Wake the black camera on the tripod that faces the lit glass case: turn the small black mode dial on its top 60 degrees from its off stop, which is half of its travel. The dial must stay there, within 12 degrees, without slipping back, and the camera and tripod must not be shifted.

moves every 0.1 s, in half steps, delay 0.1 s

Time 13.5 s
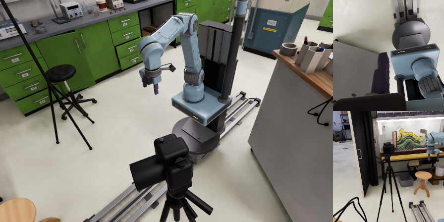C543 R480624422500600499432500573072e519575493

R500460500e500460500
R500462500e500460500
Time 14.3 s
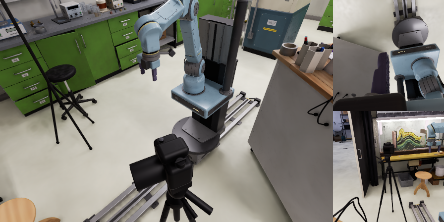C543 R480606422500600499432500573072e519557493

R500456500e500458500
R500456500e500458500
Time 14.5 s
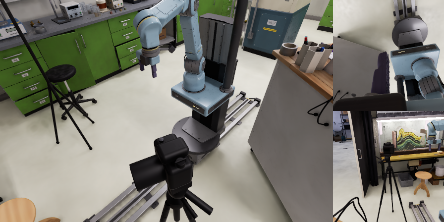C543 R480602422500600499432500574072e519553493

R500458500e500458500
R500460500e500460500
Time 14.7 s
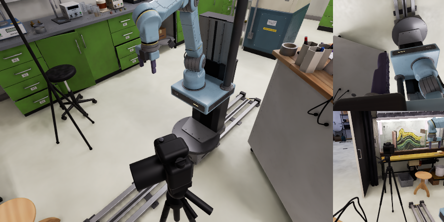C543 R480597422500600499432500574072e519548493

R500460500e500460500
R500462500e500460500
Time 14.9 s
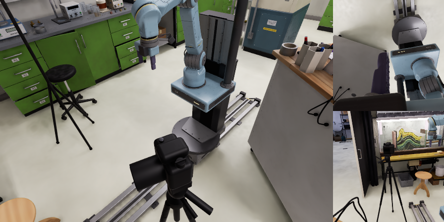C543 R480593422500600499432500574072e519544493

R500462500e500460500
R500458500e500458500
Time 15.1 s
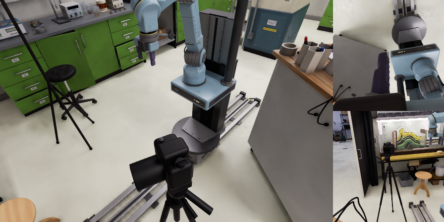C543 R480589422500600499432500574072e519539493

R500458500e500458500
R500458500e500458500
